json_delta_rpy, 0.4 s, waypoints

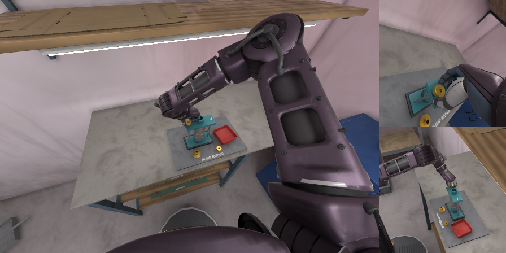R 491 -50 1089, 0 0 -100, 69 -72 0, 31, tips 13 18 104, 20 61 106, 5 61 105, -8 34 55, -18 33 50. Base. Head -7 52. Camera 126 -11 1522, 62 -7 -78, -12 -99 0

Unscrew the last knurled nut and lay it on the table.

{"arm": {"position": {"x": 0.2, "y": 0.0, "z": -0.1}, "rotation": {"roll": 0.0, "pitch": 0.1, "yaw": 0.0}, "grip": 0.26, "thumb": {"thumb_x": 0.0, "thumb_y": 5.0, "thumb_z": 0.0}, "index": {"index_x": 0.0, "index_y": -6.0, "index_z": 0.0}, "middle": {"middle_x": 0.0, "middle_y": -5.0, "middle_z": 0.0}, "ring": {"ring_x": 0.0, "ring_y": -0.2, "ring_z": 0.1}, "little": {"little_x": 0.2, "little_y": 0.2, "little_z": 0.2}}}
